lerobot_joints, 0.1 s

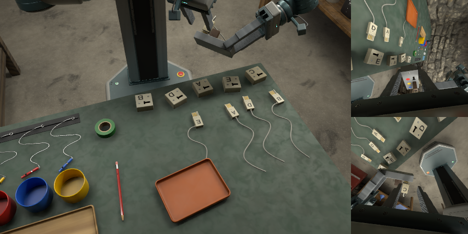R joints 99 10 -85 96 -58 75 -54, 458 146 215, -35 35 -87, -67 -74 -3, 53. L joints 76 75 -83 117 -41 41 -140, 531 224 161, 18 -88 -43, 35 -35 87, 54. Torso joints 644. Camera 1198 -74 770, -58 11 -81, 19 98 -1
{"right_j1.pos": 98.7, "right_j2.pos": 9.7, "right_j3.pos": -85.3, "right_j4.pos": 95.5, "right_j5.pos": -58.4, "right_j6.pos": 75.5, "right_j7.pos": -53.5, "right_grip.pos": 41, "left_j1.pos": 75.7, "left_j2.pos": 75.4, "left_j3.pos": -83.3, "left_j4.pos": 116.5, "left_j5.pos": -41.0, "left_j6.pos": 41.2, "left_j7.pos": -139.9, "left_grip.pos": 42, "t1.pos": 643.6}

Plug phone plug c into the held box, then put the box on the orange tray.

{"right_j1.pos": 94.9, "right_j2.pos": 9.7, "right_j3.pos": -80.6, "right_j4.pos": 95.7, "right_j5.pos": -61.9, "right_j6.pos": 79.7, "right_j7.pos": -80.8, "right_grip.pos": 59, "left_j1.pos": 75.7, "left_j2.pos": 75.5, "left_j3.pos": -83.2, "left_j4.pos": 116.4, "left_j5.pos": -40.7, "left_j6.pos": 41.4, "left_j7.pos": -140.0, "left_grip.pos": 35, "t1.pos": 643.1}
